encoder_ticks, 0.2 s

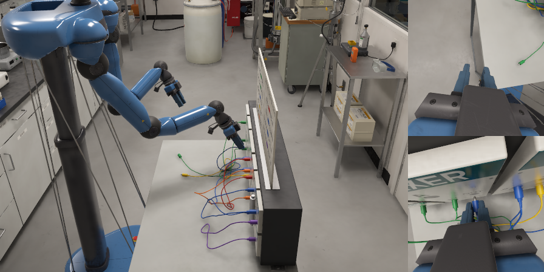R joints -22 26 73 -16 -72 31, 665 -39 139, 51 -7 -86, -13 -99 0, 13. L joints 39 -6 126 28 -104 -54, 407 353 198, 45 -21 -87, -42 -91 1, 28. Torso joints 809. Base. Camera 366 -1627 1094, 7 87 -49, 100 -9 -3
1796,2339,2876,1871,1233,2401,13,2494,1978,3478,2362,864,1439,28,809,0,0,2048

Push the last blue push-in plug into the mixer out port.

1804,2362,2842,1875,1242,2395,0,2493,1978,3477,2362,865,1440,28,809,0,0,2048
